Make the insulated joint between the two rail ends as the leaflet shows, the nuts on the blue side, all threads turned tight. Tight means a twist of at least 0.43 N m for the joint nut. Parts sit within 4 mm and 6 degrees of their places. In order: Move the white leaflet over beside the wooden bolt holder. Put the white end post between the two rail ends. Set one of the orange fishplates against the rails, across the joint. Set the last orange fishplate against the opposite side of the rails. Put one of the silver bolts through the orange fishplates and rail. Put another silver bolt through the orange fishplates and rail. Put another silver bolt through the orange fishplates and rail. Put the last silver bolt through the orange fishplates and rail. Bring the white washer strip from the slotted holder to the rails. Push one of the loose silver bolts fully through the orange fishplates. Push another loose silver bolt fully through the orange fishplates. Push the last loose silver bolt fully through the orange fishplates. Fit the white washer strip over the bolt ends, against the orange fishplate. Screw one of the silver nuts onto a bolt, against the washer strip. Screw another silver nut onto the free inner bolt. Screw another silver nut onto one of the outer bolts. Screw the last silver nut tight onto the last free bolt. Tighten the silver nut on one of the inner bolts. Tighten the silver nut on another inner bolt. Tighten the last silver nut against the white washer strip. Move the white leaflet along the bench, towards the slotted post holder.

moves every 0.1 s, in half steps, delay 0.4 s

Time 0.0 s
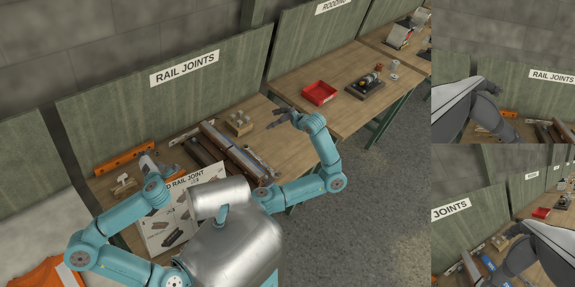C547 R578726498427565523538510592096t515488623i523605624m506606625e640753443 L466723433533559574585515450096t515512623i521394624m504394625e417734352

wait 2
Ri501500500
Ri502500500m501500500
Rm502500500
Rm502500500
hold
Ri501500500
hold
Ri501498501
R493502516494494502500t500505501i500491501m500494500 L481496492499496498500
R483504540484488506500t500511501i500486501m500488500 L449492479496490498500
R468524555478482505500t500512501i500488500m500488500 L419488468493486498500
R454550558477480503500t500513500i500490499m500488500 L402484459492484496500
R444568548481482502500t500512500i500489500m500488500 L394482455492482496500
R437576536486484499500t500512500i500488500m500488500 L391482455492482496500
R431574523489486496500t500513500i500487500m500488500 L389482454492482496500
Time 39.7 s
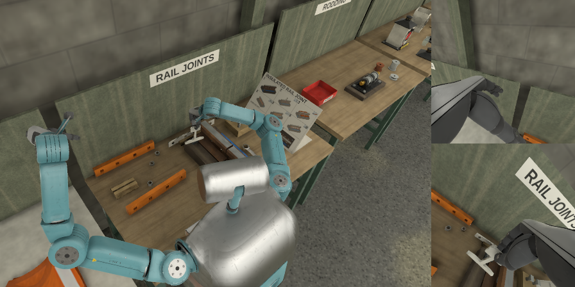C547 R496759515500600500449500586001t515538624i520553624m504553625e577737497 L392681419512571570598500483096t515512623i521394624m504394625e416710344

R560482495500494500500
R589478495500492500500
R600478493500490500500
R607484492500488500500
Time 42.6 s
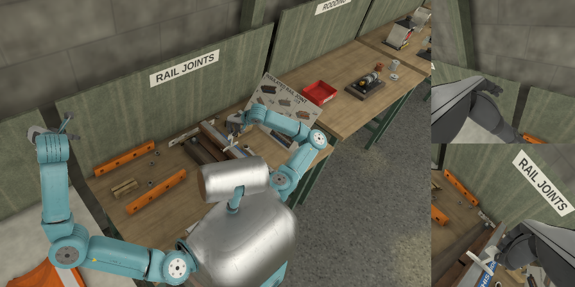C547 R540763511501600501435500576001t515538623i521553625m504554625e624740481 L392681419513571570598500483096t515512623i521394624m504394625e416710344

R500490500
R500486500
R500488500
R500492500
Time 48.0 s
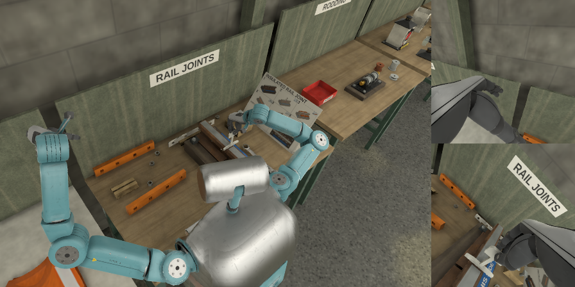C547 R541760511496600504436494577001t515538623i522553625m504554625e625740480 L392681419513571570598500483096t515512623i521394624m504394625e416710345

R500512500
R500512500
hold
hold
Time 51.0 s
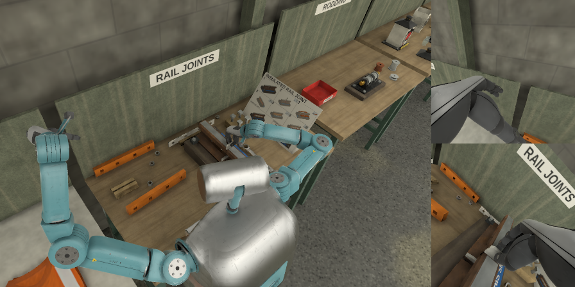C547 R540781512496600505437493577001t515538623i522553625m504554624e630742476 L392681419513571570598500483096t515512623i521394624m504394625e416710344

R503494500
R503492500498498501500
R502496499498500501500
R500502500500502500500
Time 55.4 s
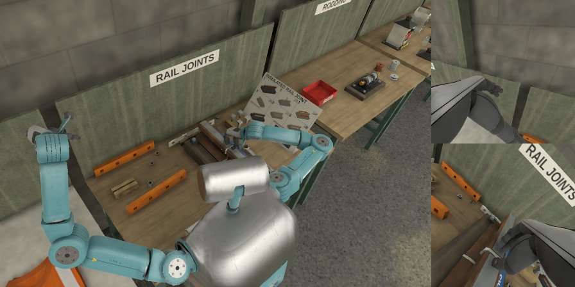C547 R540784512495600505436493577023t515528624i521566625m504566625e630742475 L392681419513571570598500483096t515512623i521394624m504394625e416710344

Li502500500
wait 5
L504500505503502497500
L509498514508504494500
L513496523515506490500
L520494530521510485500e495512497
L525490534526514478500e495512494
L533486537531516469500e495514494
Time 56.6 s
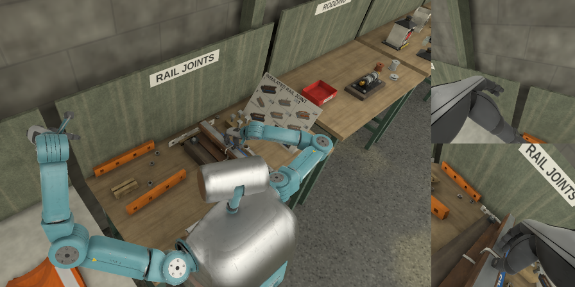C547 R540784512495600505436494577024t515527624i521566625m504566625e630742476 L392681420513570570598499482096t515512623i524395624m506394625e416711345

L541482541536518462500e492522496
L547474539542520453500e491524495
L551464531544522443500e491524492
L550456523546524434500e491528489
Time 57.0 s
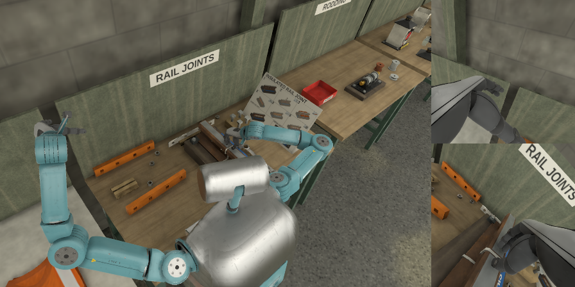C547 R540784512495600505436494577024t515527624i521566625m504566625e630742475 L397679426526557578596491475096t515512623i524395624m506394625e415713344

L545448514547528422500e489532493
L537440504546530411500e491532492
L525432490542532400500e493530488
L509430480541536392500e492532491
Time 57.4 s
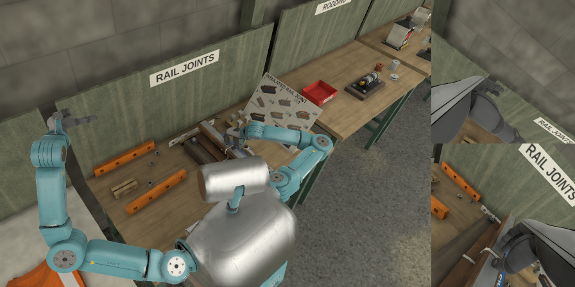C547 R540784512495600505436494577024t515527624i521566625m504566625e630742475 L408672434551520584585470456096t515512623i524395624m506394625e414717344

L494424477539540383500e493526501
L478426479532546375500e494520508
L467430488528554371500e496510514
L457440501526558368500e498502523
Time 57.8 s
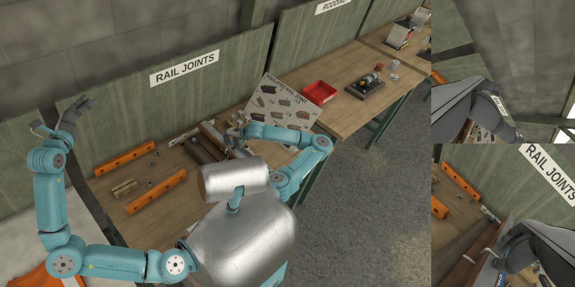C547 R540784512495600504436494577024t515527624i521566625m504566625e630742476 L416657434559457568544446428096t515512623i524395624m506394625e412723342

L448460519520562364500
R500500500 L444482533516566362500
L441508548514566362500
Rt500501500 L443536560511562362500
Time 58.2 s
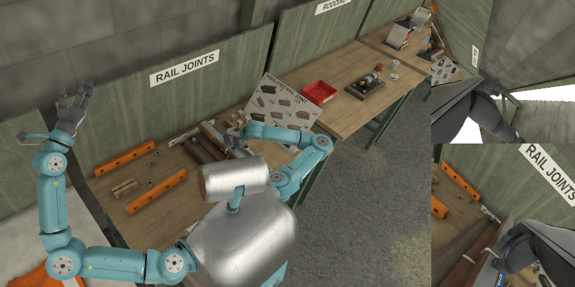C547 R540784512495600505436493577024t515527625i521566625m504566625e630742475 L411640429512409539469460414096t515512623i524395624m506394625e411727343

L451562569508558362500
L464584573506552363500e504490530
Re500498500 L481604578503544365500e507486528
Rt500499500e500502500 L498616574499534369500e507486528
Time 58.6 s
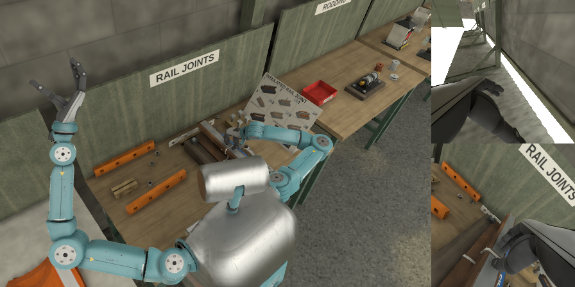C547 R540784512495600505436494577024t515527625i521566625m504566625e630742476 L396636436441430541425529441096t515512623i524395624m506394625e411726350

L512628565494524373500e510492528
Rt500499500 L521630550492514380500e507492525
L525630534488504388500e507494518
L524628517486494395500e506494513
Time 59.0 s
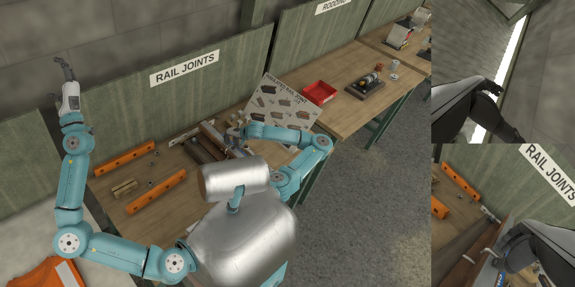C547 R540784512495600505436493577023t515528624i521566625m504566625e630742475 L388655452426502568471589466096t515512623i524395624m506394625e413724357

Re500500500 L520624502483484403500e505496512
L515614490480478413500e505496512
L513602479479474424500e502500506
L516588472479472437500e502500506
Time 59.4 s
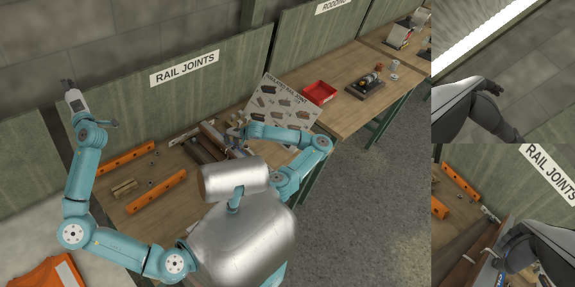C547 R540784512495600505436494577024t515527624i521566625m504566625e630742475 L393685464463558573547579460096t515512623i524395624m506394625e414722362

L514576470480472447500e501502502
L513562471482476456500e503500500
L512550474484480464500e501500502
L511536478487482472500e501500504
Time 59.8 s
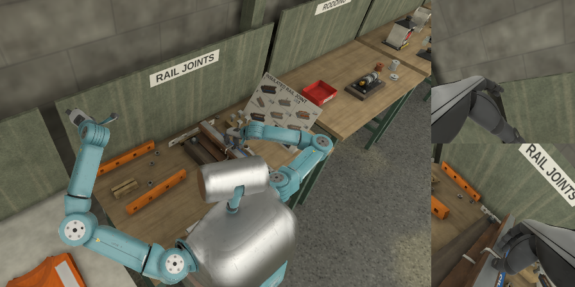C547 R540784512495600504436494577024t515527624i521566625m504566625e630742475 L398711462500580560589528463096t515512623i524395624m506394625e414722363

L507524484490488482500e500500503
L505514491494494489500
hold
L500502500
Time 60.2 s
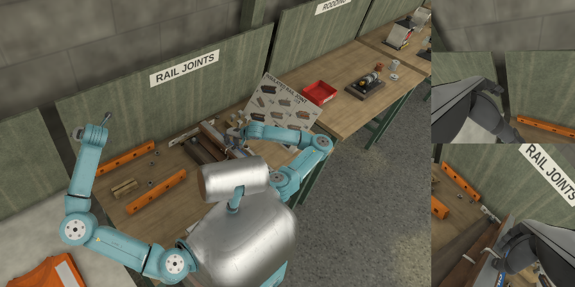C547 R540784512495600505436494577024t515527624i521566625m504566625e630742475 L402725455518584551598492479096t515512623i524395624m506394625e414723364

hold
hold
R500474500 L492528509t500499500i500504501m500502500
R500448500498500501500 L484560518t500493501i500508501m500507500
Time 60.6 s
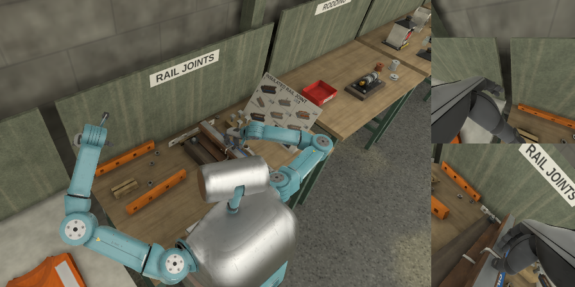C547 R540784512495600505436493577024t515527624i521566625m504566625e630742475 L403728452523585548597482486096t515512623i524395624m506394625e414723364

R496428498496506508500 L476588525t500491501m500505500
R495420497493516516500 L472600528t500492501i500505500m500505500
R496414495486528530500 L473608530i500502500m500505500e493546501
R496412493479538543500 L473608530500498500500t500493501i500503500
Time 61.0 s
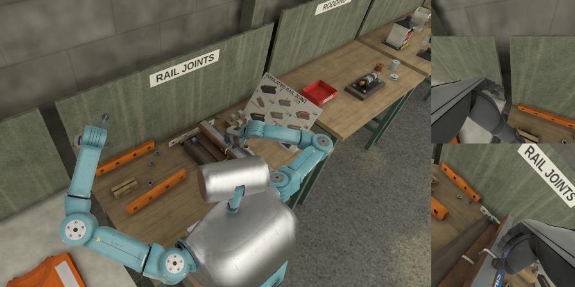C547 R541781512495600505436493577024t515527624i521566625m504566625e630742476 L402732454523585548597482486096t515511623i524397625m506395625e414724364

R497418490477542550500 L473606530t500499500i500501500m500502500
R493428488477542550500 L474606532t500501500m500501500
R493436488478544549500 L471608531i500499500
R493442488477542547500 L471606534
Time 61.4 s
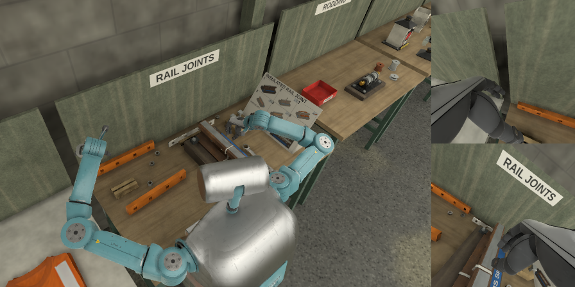C547 R539764511479598499450490586024t515527624i521566625m504566625e630740476 L397754460523585548597482486084t515502624i524404625m506402625e412734364

R495454491482534541500 L470604535e513538531
R496466493486526530500 L472596536
R499482496491514518500 L476578530
R499494498 L482556522
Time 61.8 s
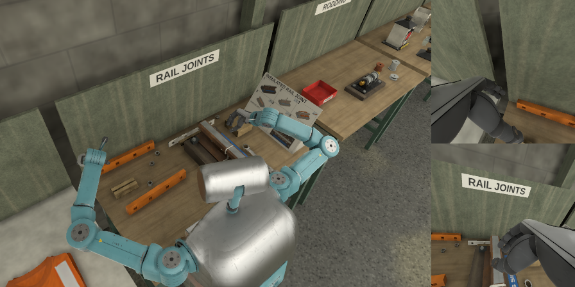C547 R536748508444583497483493598024t515527624i521566625m504566625e634739472 L391777467523585548597481486083t515502625i524404625m506404625e413745368

L490528513500500503500
R500500500500500500500 L497508505
hold
hold
